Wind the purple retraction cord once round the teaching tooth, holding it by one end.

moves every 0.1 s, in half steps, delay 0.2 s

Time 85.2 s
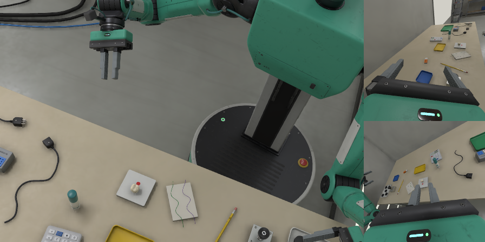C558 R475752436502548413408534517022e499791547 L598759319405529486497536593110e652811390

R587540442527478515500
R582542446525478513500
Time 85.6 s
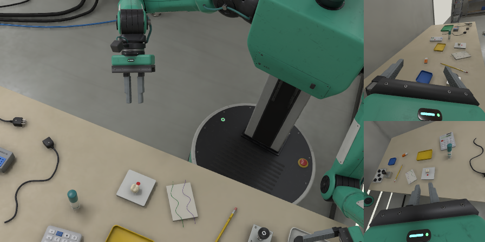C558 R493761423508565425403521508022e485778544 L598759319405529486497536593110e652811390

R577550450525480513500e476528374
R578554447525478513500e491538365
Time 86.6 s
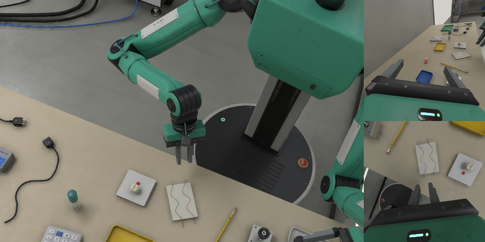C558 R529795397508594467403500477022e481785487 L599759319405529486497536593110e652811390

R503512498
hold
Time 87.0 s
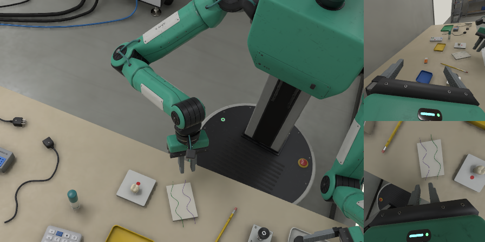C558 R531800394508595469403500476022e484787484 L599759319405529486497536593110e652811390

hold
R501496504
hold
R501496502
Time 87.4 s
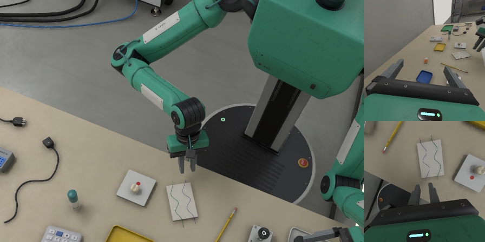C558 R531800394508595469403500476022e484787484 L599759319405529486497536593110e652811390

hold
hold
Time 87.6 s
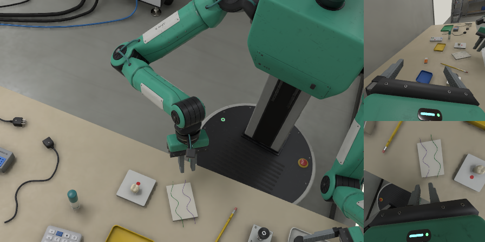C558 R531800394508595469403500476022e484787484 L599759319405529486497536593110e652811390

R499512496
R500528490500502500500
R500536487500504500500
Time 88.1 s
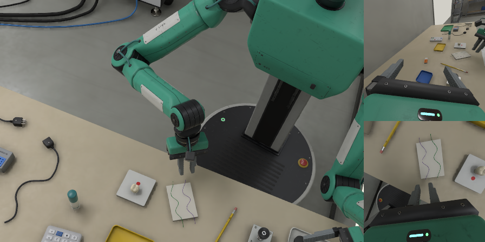C558 R530803393508595469403500477022e484788484 L599759319405529486497536593110e652811390

R502518496
R502512499
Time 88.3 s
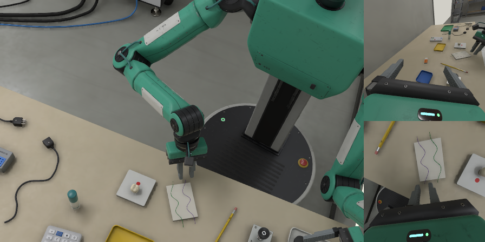C558 R530806392507595469402500478022e485789485 L599759319405529486497536593110e652811390

R502510499
hold
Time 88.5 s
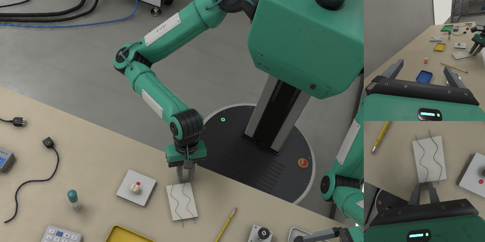C558 R530810391507595469402500479022e486790485 L599759319405529486497536593110e652811390

R501502502
hold
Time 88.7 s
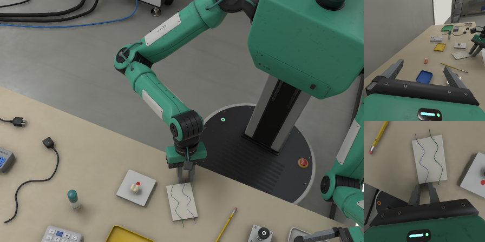C558 R530811391507595469402500479022e486791485 L599759319405529486497536593110e652811390

hold
R501502502500500500477
hold
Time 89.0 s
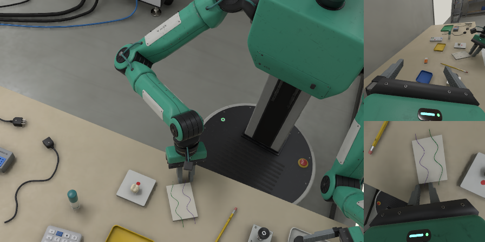C558 R530811391507595468402500479022e486791485 L599759319405529486497536593110e652811390

hold
hold
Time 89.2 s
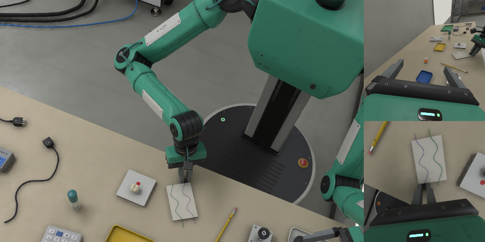C558 R530811391507595468402500479001e486791486 L599759319405529486497536593110e652811390

R504496502
R503484500
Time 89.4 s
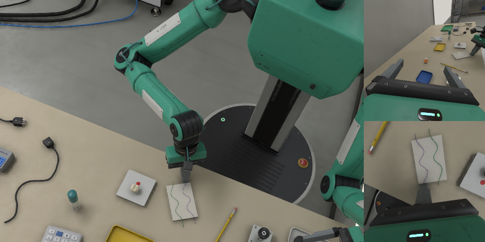C558 R530811391507595468402500479000e486790485 L599759319405529486497536593110e652811390

R502466499
R502450496500502500500e499492473
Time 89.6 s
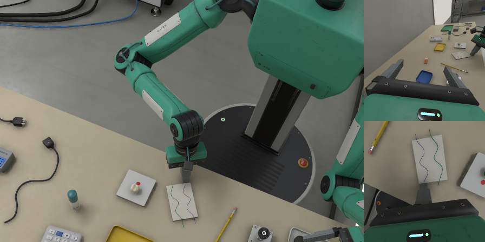C558 R530811391507595469402500479000e486791485 L599759319405529486497536593110e652811390

R501438492500508500500
R503426485500518500500e489468450
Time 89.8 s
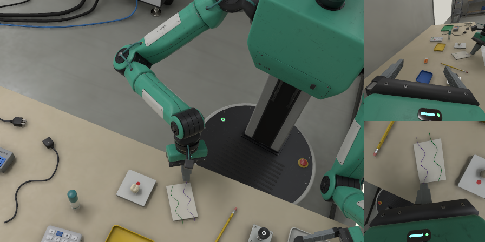C558 R530808390507595469402500479000e486790484 L599759319405529486497536593110e652811390

R502418480498526501500e476442443
R501418479498528501500e470428442
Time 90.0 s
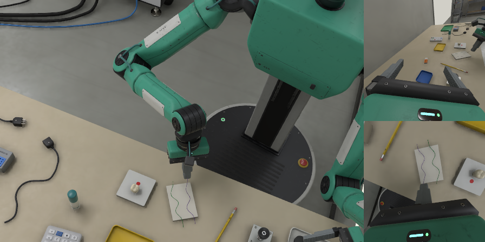C558 R531799389506595468401500483000e486789480 L599759319405529486497536593110e652811390

R499420476499528498500e470422445
R495422474499528498500e474418447
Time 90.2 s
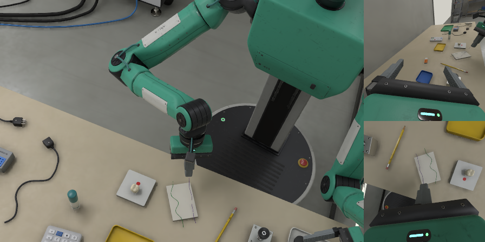C558 R531790387502594467400500494000e483782474 L599759319405529486497536593110e652811390

R485426471500528500500e474418457
R473432468500528500500e476412466
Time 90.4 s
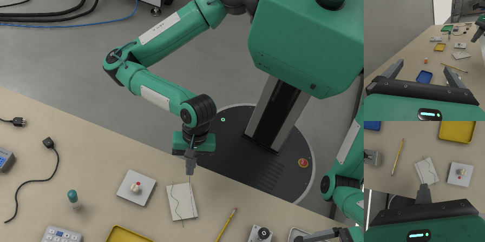C558 R530781384499594467400500505000e480774468 L599759319405529486497536593110e652811390

R458450469497526500500e475420487
R446478476497524500500e479452506
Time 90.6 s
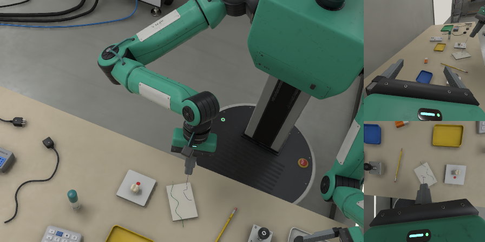C558 R528774380495594467401500516000e477765463 L599759319405529486497536593110e652811390

R446498486500520500500e487484513
R461506492500514500500
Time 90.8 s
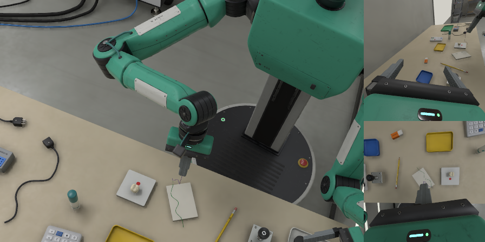C558 R525770377492594467403500523000e474755461 L599759319405529486497536593110e652811390

R478504497498508501500
hold
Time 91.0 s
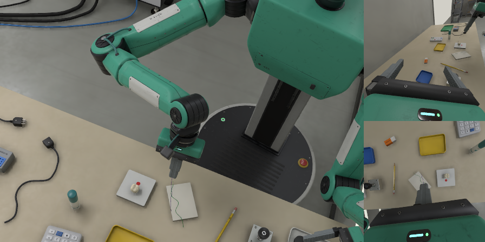C558 R517770375490594468405500532000e473753462 L599759319405529486497536593110e652811390

hold
R501500502
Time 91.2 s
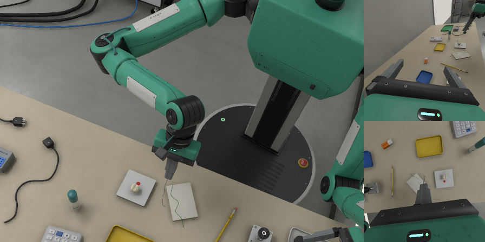C558 R516770375489594468406500534000e472753463 L599759319405529486497536593110e652811390

hold
hold
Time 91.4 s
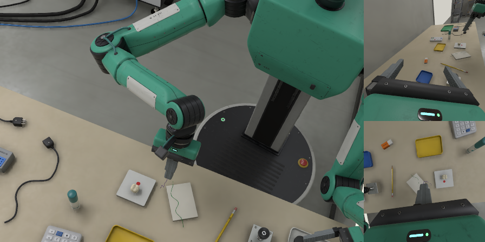C558 R516770375488594467406500534000e472753463 L599759319405529486497536593110e652811390

hold
hold
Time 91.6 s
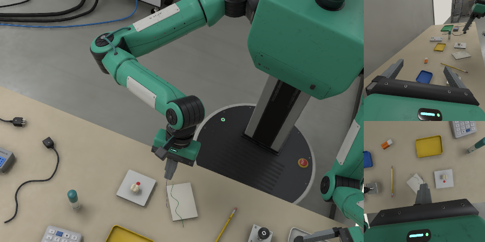C558 R515770375488594467406500534000e472753463 L599759319405529486497536593110e652811390

hold
hold
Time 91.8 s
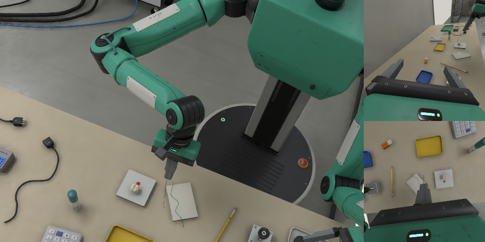C558 R515770375488594467406500534000e472753463 L599759319405529486497536593110e652811390

hold
hold
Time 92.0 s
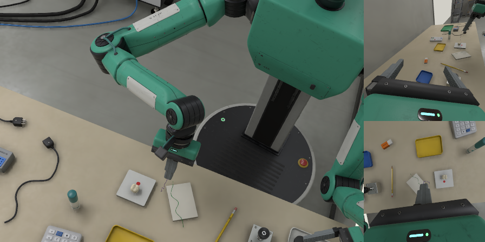C558 R515770375488594467406500534000e472753463 L599759319405529486497536593110e652811390

hold
hold
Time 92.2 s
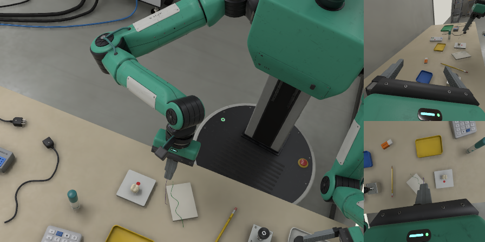C558 R515770375488594467406500534000e472753463 L599759319405529486497536593110e652811390

hold
hold
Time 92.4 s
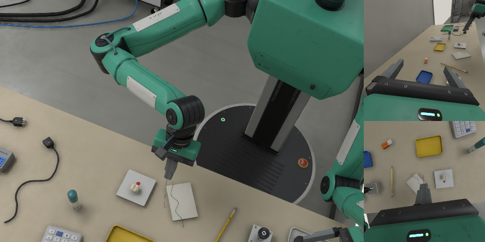C558 R515770375488594467406500534000e472753463 L599759319405529486497536593110e652811390

hold
hold
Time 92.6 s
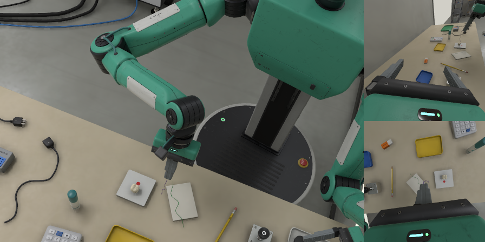C558 R515770375488594467406500534000e472753463 L599759319405529486497536593110e652811390

hold
hold
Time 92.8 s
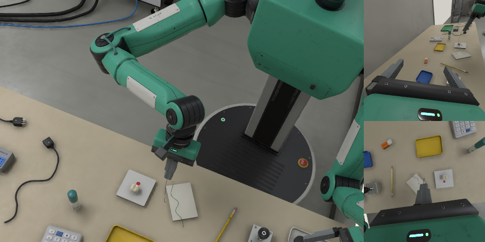C558 R515770375488594467406500534000e472753463 L599759319405529486497536593110e652811390

hold
hold
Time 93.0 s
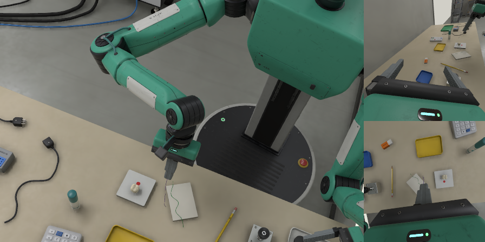C558 R515770375488594467406500534000e472753463 L599759319405529486497536593110e652811390

hold
hold
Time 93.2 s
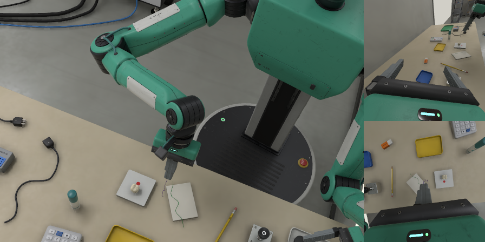C558 R515770375488594467406500534000e472753463 L599759319405529486497536593110e652811390

hold
hold
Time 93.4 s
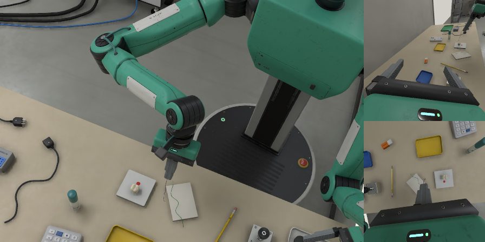C558 R515770375488594467406500534000e472753463 L599759319405529486497536593110e652811390

hold
hold
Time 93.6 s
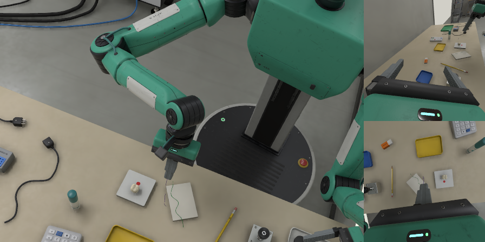C558 R515770375488594467406500534000e472753463 L599759319405529486497536593110e652811390

hold
hold
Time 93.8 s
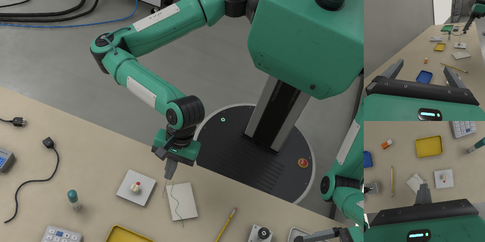C558 R515770375488594467406500534000e472753463 L599759319405529486497536593110e652811390

hold
hold
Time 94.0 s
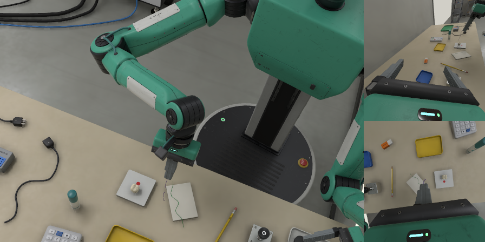C558 R515770375488594467406500534000e472753463 L599759319405529486497536593110e652811390

R494508512
R487520523500502500500
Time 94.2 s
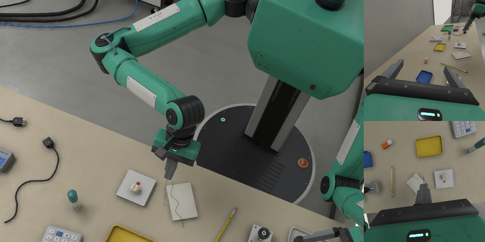C558 R515770375488594467406500534000e472753463 L599759319405529486497536593110e652811390

R477532533500504500500
R471540541501504502500
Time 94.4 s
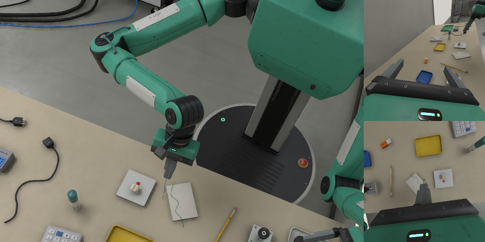C558 R515772376488594468406500534000e472754464 L599759319405529486497536593110e652811390

R467544546501506502500
R467544546501506502500
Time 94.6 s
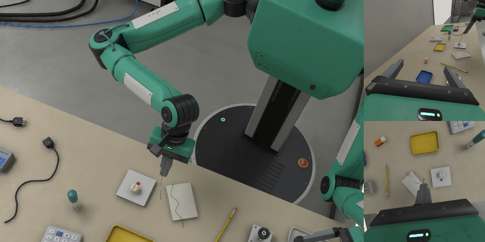C558 R512776380488594468407500536000e470755469 L599759319405529486497536593110e652811390

R464544541501506502500
R462544540503506500500
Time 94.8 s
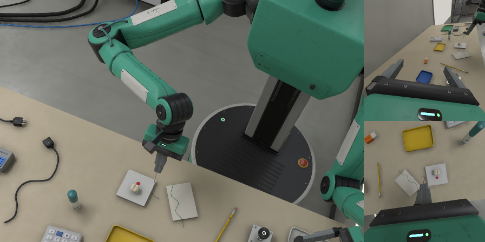C558 R508781385486594469408499538000e469757476 L599759319405529486497536593110e652811390

R459546535501508502500
R457546529501508502500
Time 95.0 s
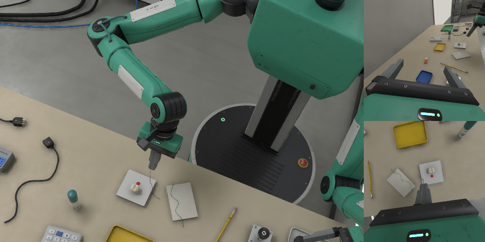C558 R504786389485594470408499540000e468758482 L599759319405529486497536593110e652811390

R456544519501506502500
R453542508501504502500
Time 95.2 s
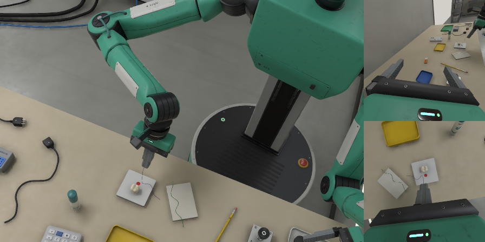C558 R499792393484594471410498543000e467759489 L599759319405529486497536593110e652811390

R451536495501504502500
R454530483503504500500
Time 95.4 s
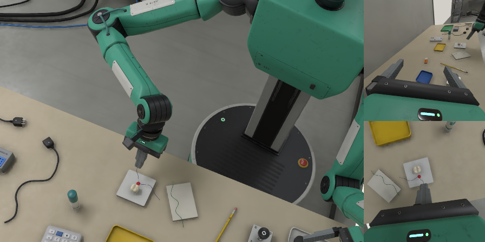C558 R494797394483594471411497545000e466760493 L599759319405529486497536593110e652811390

R458520469506502498500
R465512459508500497500
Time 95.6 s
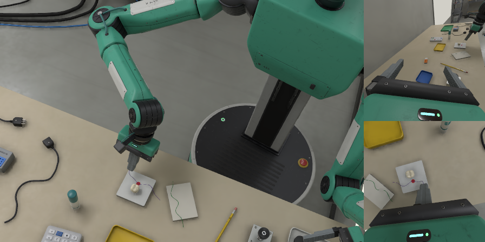C558 R488801393482595473411497546000e466760495 L599759319405529486497536593110e652811390

R479504450509500495500
R494500447511498494500
